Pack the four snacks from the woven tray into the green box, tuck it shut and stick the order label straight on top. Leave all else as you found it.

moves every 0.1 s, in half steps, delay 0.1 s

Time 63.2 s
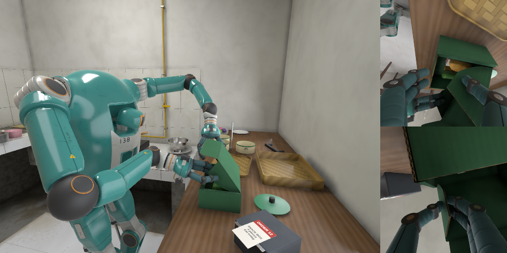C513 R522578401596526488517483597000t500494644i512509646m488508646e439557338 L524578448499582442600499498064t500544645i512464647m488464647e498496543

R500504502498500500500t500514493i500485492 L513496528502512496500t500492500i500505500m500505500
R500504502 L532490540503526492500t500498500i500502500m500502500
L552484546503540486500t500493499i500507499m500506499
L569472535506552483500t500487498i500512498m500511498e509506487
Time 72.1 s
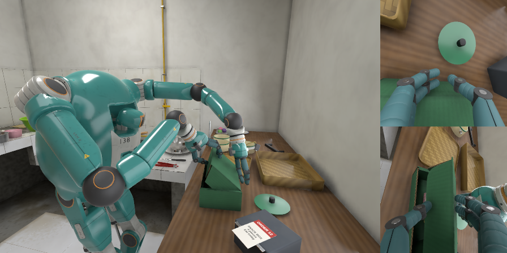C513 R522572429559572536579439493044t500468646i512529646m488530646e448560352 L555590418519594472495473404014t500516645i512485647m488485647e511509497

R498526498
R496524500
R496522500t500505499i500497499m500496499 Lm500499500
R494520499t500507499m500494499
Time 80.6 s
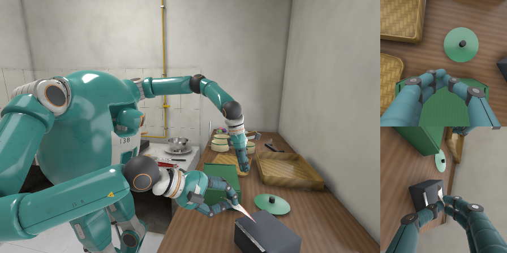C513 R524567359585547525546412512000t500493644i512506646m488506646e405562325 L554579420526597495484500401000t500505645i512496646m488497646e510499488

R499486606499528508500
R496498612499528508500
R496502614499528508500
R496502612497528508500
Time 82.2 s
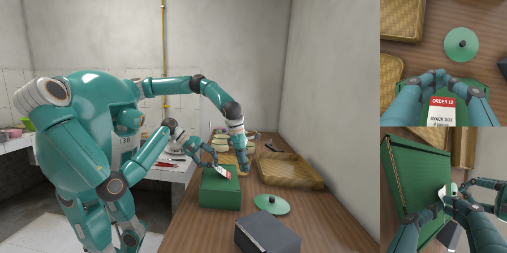C513 R524578426576563487562423490000t500493644i512506646m488506646e439577383 L554579420526597495484500401000t500505645i512496646m488497646e510499488

R494518501
R498512500
hold
R500502500500500502500
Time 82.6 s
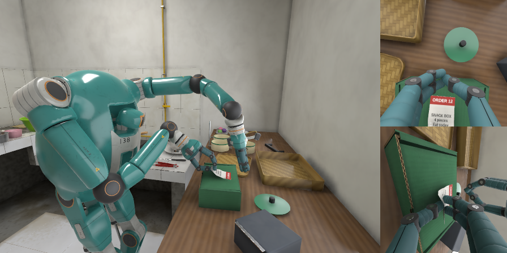C513 R523581426576564487563423490000t500493644i512506646m488506646e436579383 L554579421526597495484500401000t500505645i512496646m488497646e510499488

hold
hold
L490500501501500506500
L476502503503500512500
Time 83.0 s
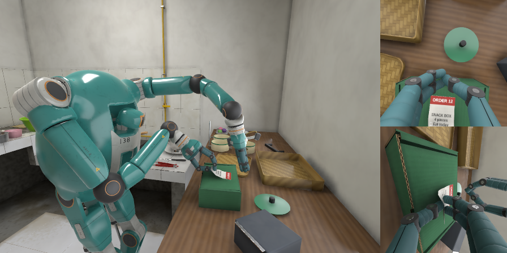C513 R523581426575565487564424490000t500493644i512506646m488506646e436579383 L553579421524597496484500401000t500505645i512496646m488497646e510499488

L457504506504500521500
L445506508505500529500
L443508508505500529500
L449514507504500523500
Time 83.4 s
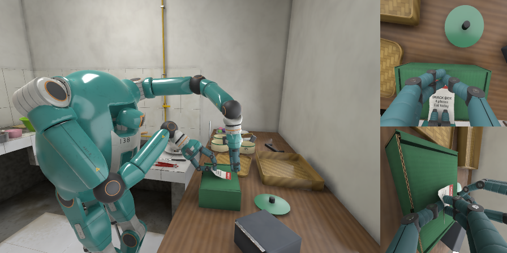C513 R523581427575564487564424490000t500493644i512506646m488506646e436579383 L542580422506600499484500401000t500505645i512496646m488497646e511501489

L463522504503500514500
L477526504
L488522503
Rt500503499i500497499m500497499 L494514501
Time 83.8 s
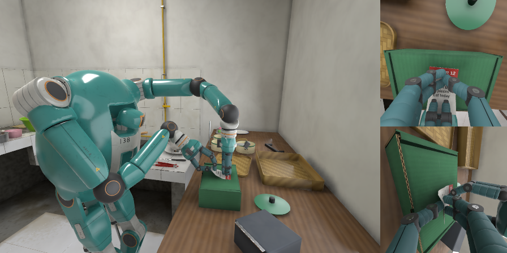C513 R523581426575564487564424490000t500493644i512506646m488506646e437579383 L537584423500600500484500401000t500505645i512496646m488497646e511503490

Rt500501500i500499500m500499500
Rt500499500i500501500m500501500
Rt500498500i500502500m500502500 Lt500496498i500503498m500502499
Rt500497500i500504500m500504500 Lt500489495i500508496m500507497
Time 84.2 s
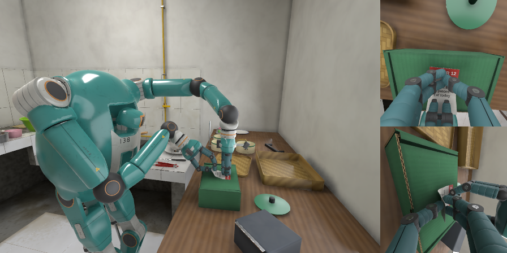C513 R523582426575565487564424490000t500491645i512507646m488507646e436579383 L536585423500600500484500401000t500505644i512496646m488497645e511503490

Rt500496499i500505500m500505500 Lt500483491i500513494m500512494
Rt500492499i500508500m500508500
Rt500492499i500507500
Rt500492500
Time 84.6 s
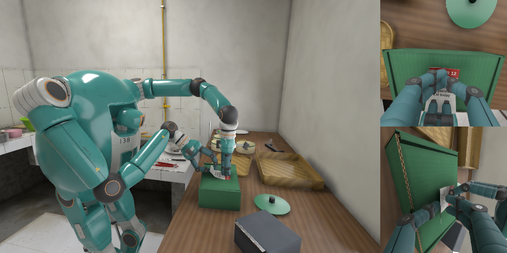C513 R523581427575564487564424490014t500483645i512514646m488514646e436579383 L536585423500600500484500401000t500502644i512498645m488498645e511503490

Rm500503500
hold
hold
Rt500501500
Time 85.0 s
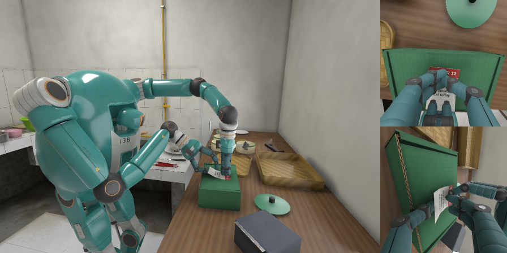C513 R523581427575564487564424490022t500478645i512516646m488517646e436579383 L536585423500600500484500401000t500502643i512498645m488498645e511503490

Rt500501501m500500501
Rt500502501
hold
R500500500502500502500t500502500
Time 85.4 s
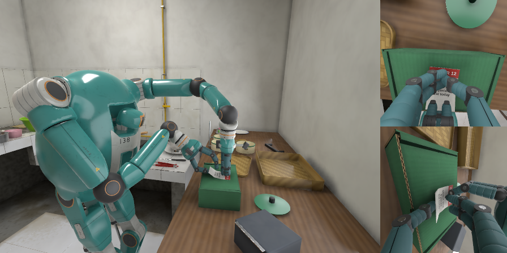C513 R523581427575564487564424490020t500479646i512516646m488517647e436579383 L536585423500600500484500401000t500502643i512498645m488498645e511503490

R498500500502500504500t500502500
R498500500501500506500t500502500
R498500500501500506500
R498500500501500506500
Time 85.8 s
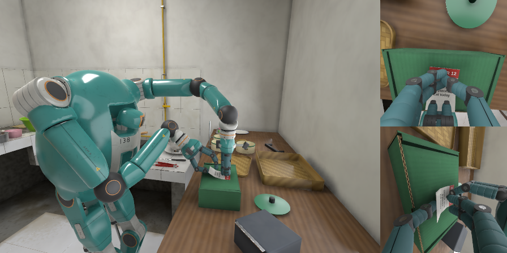C513 R522581427573567488566426489018t500481646i512516646m488517647e437578384 L536585423500600500484500401000t500502644i512498645m488498645e511503490

R498500500501500506500t500501499
R496500500501500506500
R496500500499500506500
R496500502499500506500
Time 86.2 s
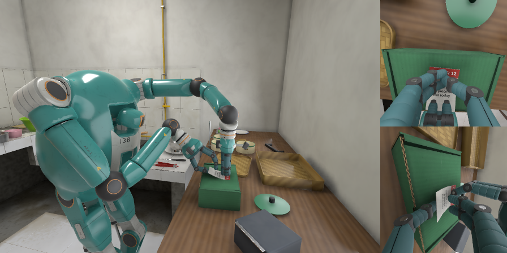C513 R522582427570571488570429489017t500482646i512516646m488517647e438578385 L536585423500600500484500401000t500502644i512498645m488498645e511503490

R496498502501500506500
R496498502501500506500
R494498501501500506500
R494498501501500506500
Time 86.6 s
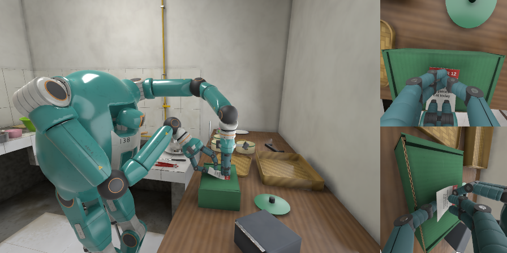C513 R521582427567574489573432488017t500482645i512516646m488517647e439577386 L536585423500600500484500401000t500502643i512498645m488498645e511503490

R496498500501500506500
R500502500501500506500
R500502500501500506500
hold
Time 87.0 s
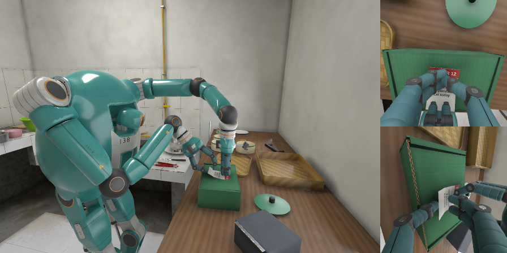C513 R520582427563577490576436488017t500482645i512516646m488517647e440577387 L536585423500600500484500401000t500502643i512498645m488498645e511503490

hold
hold
R490500499t500499500i500501500
R478502500
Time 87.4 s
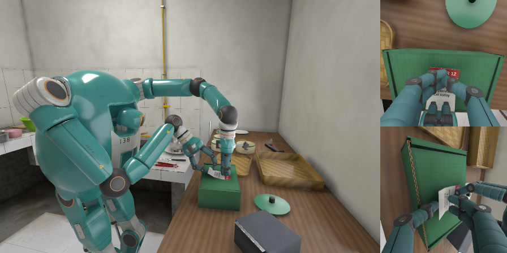C513 R520582427563577490576436488018t500482645i512517646m488517647e439577387 L536585423500600500484500401000t500502643i512498645m488498645e511503490

R462504498500498498500
R450506497500496496500e468520477
R446512496499490492500
R448520497497484486500
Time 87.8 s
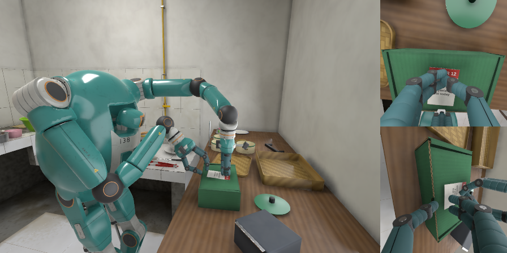C513 R510583426566575492574433490019t500481645i512517646m488517647e432581382 L536585423500600500484500401000t500502643i512498645m488498645e511503490

R456528497498478482500
R462534498500476482500
R476540498499482486500
R490542499501488492500
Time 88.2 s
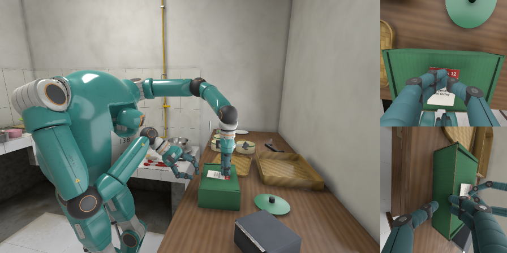C513 R502590426576565502565424502019t500481645i512517646m488517647e419585371 L536585423500600500484500401000t500502643i512498645m488498645e511503490

R506538499
R515526495
R515514495500500500500
R510506499
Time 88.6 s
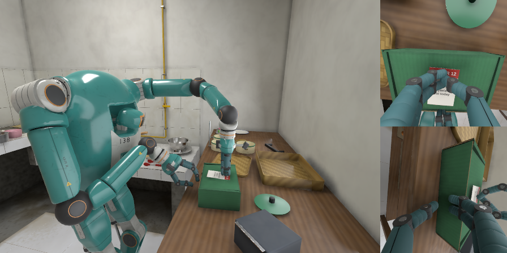C513 R504596426576564504564424503019t500481645i512517646m488517647e417586368 L536585423500600500484500401000t500502643i512498645m488498645e511503490

R506502501
R504500500
hold
Rm500501499
hold
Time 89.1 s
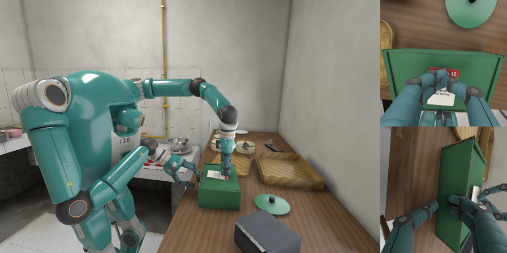C513 R505596426576564504564423503019t500481645i512517646m488517646e417586369 L536585423500600500484500401000t500502643i512498645m488498645e511503490

Rm500501500 L498506502
L492506503
L481506504502500502500
L475506505
L471506505
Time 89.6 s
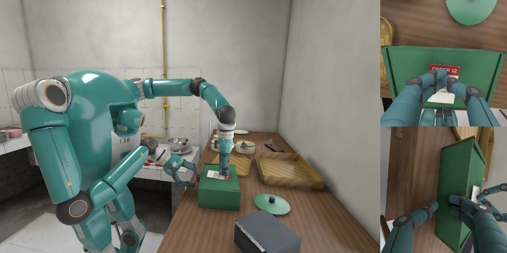C513 R505596426576564504564423503019t500481645i512517646m488517646e417586369 L533585423500600500484500401000t500502643i512498645m488499644e511502491

L471506507m500511495
Rm500502501 L469506507
L469506507
L471506505
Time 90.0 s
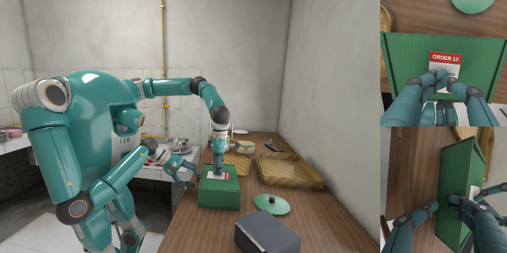C513 R505596426576564504564423503019t500481645i512517646m488517646e417586369 L527585424500600500484500401000t500502643i512499645m488498645e511501493

L473504505
L479504504
L488506503
Rm500503500 L494504501
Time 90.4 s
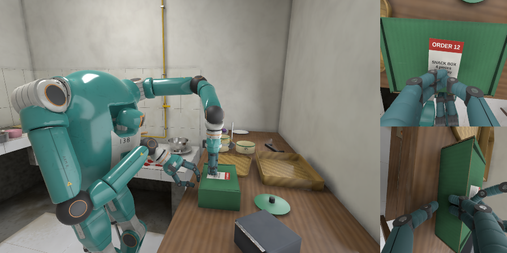C513 R505596426576564504564423503019t500481645i512517646m488517647e417586369 L523585425500600500484500401000t500502643i512499645m488498645e511500494

hold
Rm500503501
L500504502
L500500500
L500494500t500493495i500505497m500505497
Rm500503501 L502488500t500501500i500498500m500499500
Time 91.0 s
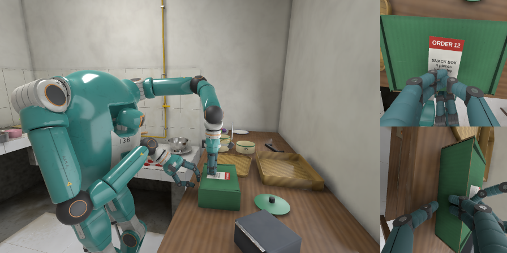C513 R505596426576564504564424503019t500481645i512517646m488517647e417586369 L522585425500600500484500401000t500502643i512499645m488498645e511500494

L512488499t500515502i500485502m500485502
L524492499t500521502i500480501m500480501
L539494494i500482501m500482501
L551494491
